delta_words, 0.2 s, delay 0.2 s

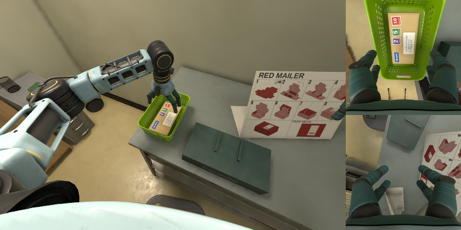R 410 266 148, 0 100 0, 3 0 100, 60, tips 19 -38 131, 19 38 131, -19 38 131, -19 -38 131. L -38 455 389, 0 100 1, 92 0 -40, 108, tips 19 62 131, 19 -62 131, -19 -62 131, -19 62 131. Base. Head 10 54. Camera 1395, 0 81 58, 100 0 0

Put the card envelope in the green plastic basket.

R left 1 near 1 open 1t500500500i500500500m500500500r500500500 L left 16 up 44 near 40 tipaway 0 close 1t500500500i500500500m500500500r500500500 B500500500
